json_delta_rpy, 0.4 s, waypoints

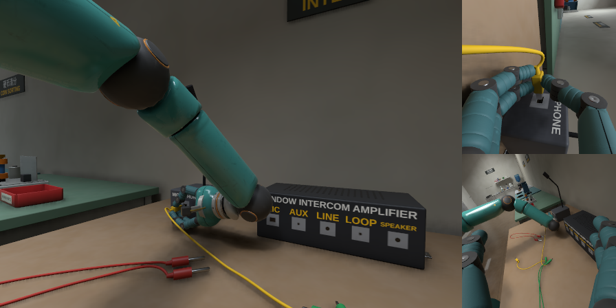R 482 -215 343, 19 98 -7, 94 -20 -29, 126, tips 0 -75 146, 12 74 147, -12 74 147. L 617 442 48, 14 97 -21, 14 19 97, 5, tips 0 10 143, 12 -12 146, -12 -13 146. Base. Head 29 2. Camera 181 44 207, 87 48 -3, 48 -88 0

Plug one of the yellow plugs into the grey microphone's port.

{"right": {"position": {"x": -0.1, "y": 0.0, "z": 0.1}}, "left": {"position": {"x": 0.2, "y": 0.4, "z": 0.1}, "rotation": {"roll": 0.0, "pitch": -0.1, "yaw": -0.1}, "grip": 0.00, "thumb": {"thumb_x": 0.0, "thumb_y": -22.4, "thumb_z": -12.3}, "index": {"index_x": 0.0, "index_y": 20.1, "index_z": -9.2}, "middle": {"middle_x": 0.0, "middle_y": 21.0, "middle_z": -9.4}}, "base": {"forward": -0.1, "left": 0.0, "turn_left": 0.0}}
